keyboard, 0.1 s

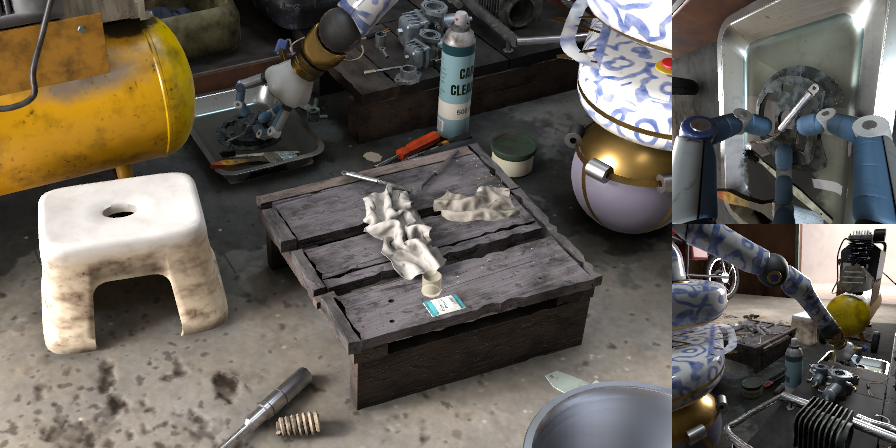R -152 918 1566, -63 77 11, 76 64 -13, 28, tips 0 -22 133, 20 11 133, -19 11 133. Camera 949, 0 59 81, 100 0 0

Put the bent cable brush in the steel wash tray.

> d2 r13 s2 e1 z6
